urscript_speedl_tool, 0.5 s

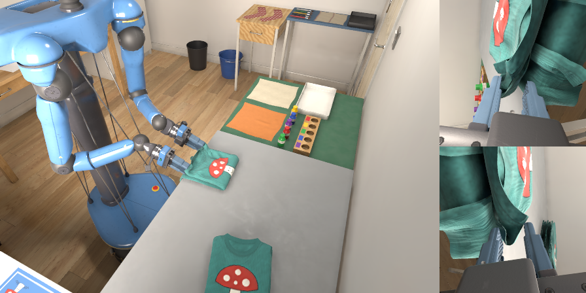R -145 918 847, 87 34 -35, 32 -94 -13, 30. L -85 918 988, 87 35 -35, -32 94 13, 30. Base. Camera 958, 0 68 73, 100 -1 0

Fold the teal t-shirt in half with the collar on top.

speedl(in_tool([0.000, 0.002, 0.000, 0.00, 0.00, 0.00]), a=5) # right
rq_move(174) # right
speedl(in_tool([0.000, -0.003, 0.001, 0.00, 0.00, 0.00]), a=5) # left
rq_move(174) # left
set_base([0.000, 0.000, 0.000])
